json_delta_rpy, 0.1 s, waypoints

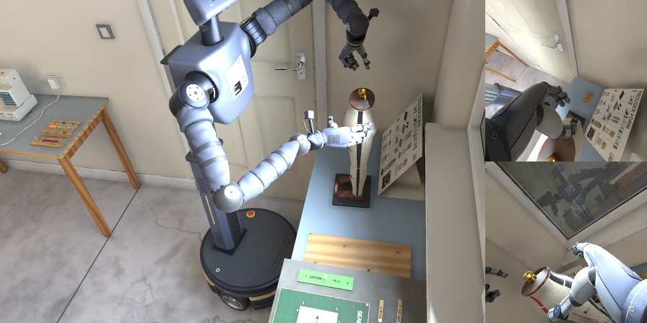R 505 65 506, 4 98 -20, 100 -4 0, 96, tips 15 -23 117, 21 117 118, 4 118 119, -12 118 115, -28 115 94. L 470 324 567, 41 10 -91, 84 -41 34, 44, tips 15 -18 124, 24 -76 125, 6 -77 125, -10 -41 66, -21 -39 60. Base. Camera 831 -1106 1477, -42 61 -68, 88 44 -15

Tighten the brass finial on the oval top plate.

{"done": true}
